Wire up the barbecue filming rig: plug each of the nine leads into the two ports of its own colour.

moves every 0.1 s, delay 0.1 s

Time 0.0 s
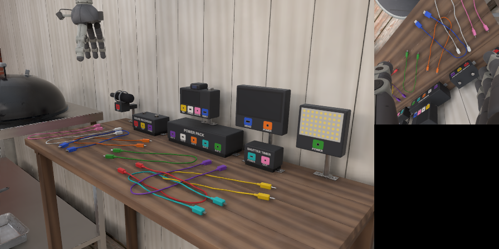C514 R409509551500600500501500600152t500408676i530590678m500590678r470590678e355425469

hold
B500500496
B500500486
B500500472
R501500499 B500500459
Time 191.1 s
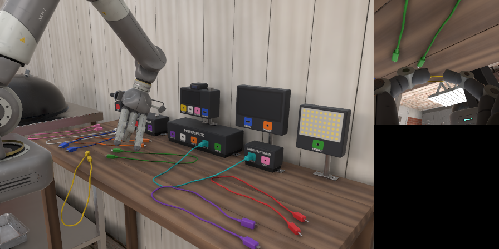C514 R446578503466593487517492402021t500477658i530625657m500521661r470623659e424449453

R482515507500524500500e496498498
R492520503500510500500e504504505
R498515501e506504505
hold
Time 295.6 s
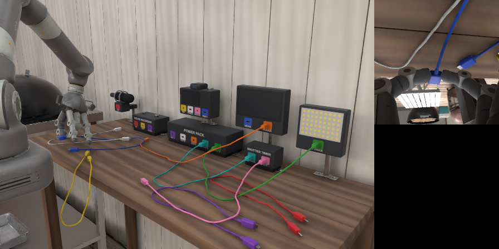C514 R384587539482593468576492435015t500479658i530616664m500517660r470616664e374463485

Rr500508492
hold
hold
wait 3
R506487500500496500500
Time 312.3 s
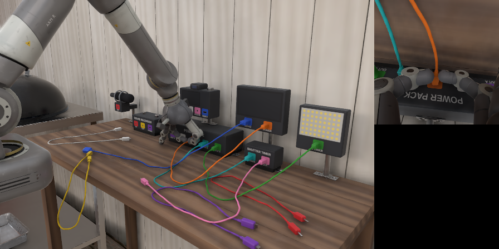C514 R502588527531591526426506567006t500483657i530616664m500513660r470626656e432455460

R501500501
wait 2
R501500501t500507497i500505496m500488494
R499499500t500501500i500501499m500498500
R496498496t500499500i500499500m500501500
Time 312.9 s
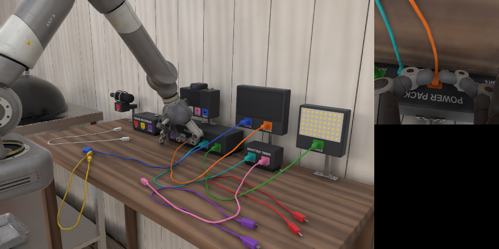C514 R502588527531591526426506567006t500483657i530617664m500513660r470626656e431455460

R490494492t500497500i500499501m500502500
R478483490t500496499m500503499
R466474492500501500500t500497500i500507494m500504500
R458476506i500507494r500499501
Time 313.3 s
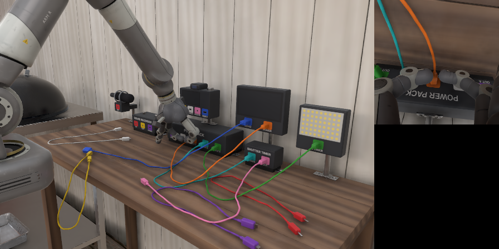C514 R497585524531591526426506567010t500481657i530614666m500514660r470626656e427451456

R455484522500502501500m500502500
R454490531500505502500i500505496
R454493532500507502500i500505496m500501500
R454495532501510503500i500505496
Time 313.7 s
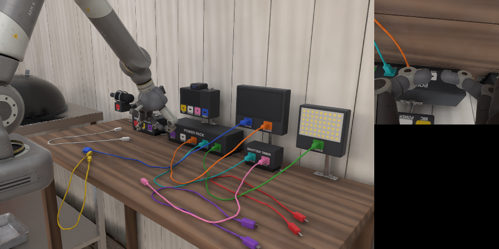C514 R478576532531591525429505571014t500480657i530618663m500517660r470625657e412446456

R455498532502512504500i500505495
R455501532502512503500
R455502533502512503500i500504496
R455504533502513503500
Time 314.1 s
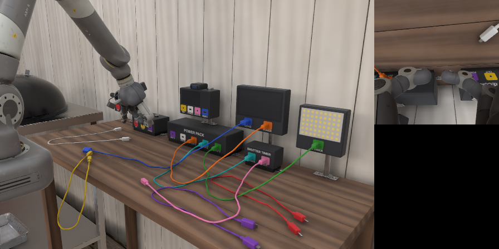C514 R460575544531592523440500580015t500479657i530621660m500518660r470625657e401447464

R455507532503513503500i500505496e475511523
R455510532503512503500i500505496e474513523
R459512529503511503500
R475518518502507502500i500501499
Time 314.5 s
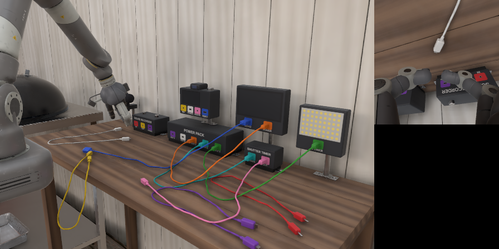C514 R437578561531593520460494591015t500479657i530624658m500518660r470625657e391452474

R491520506i500501499
R499513500
R500504500
hold
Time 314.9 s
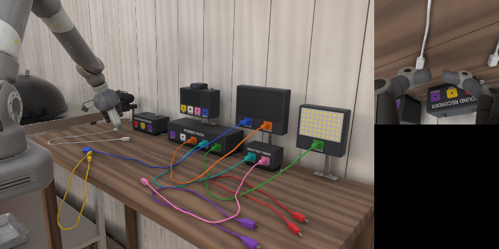C514 R431585566531593519466492594015t500479657i530623658m500518660r470625657e387457480

hold
hold
hold
R502500497500503500500t500498500m500503500
R504500493500507500500
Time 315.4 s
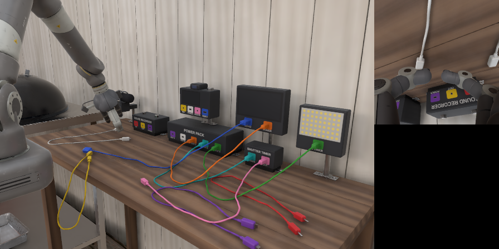C514 R431585566531593519466492594015t500479657i530623658m500518660r470625657e387457480

R505500489500511500500
R506500487500513500500
R506500489500511500500
R504500493500508500500
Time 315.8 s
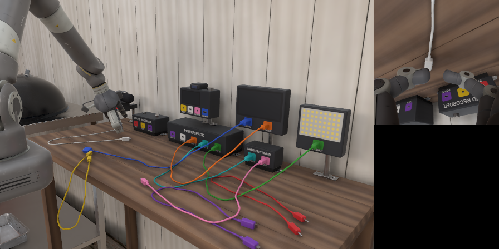C514 R433586561533593515480492598020t500478657i530623658m500521660r470625657e385457480

R502500496
hold
hold
hold
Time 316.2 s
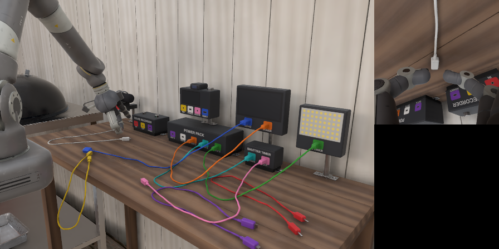C514 R434586559534593512487492599020t500478657i530623658m500521660r470625657e384457480

R500508500
R500516501
R501519501
R500517500
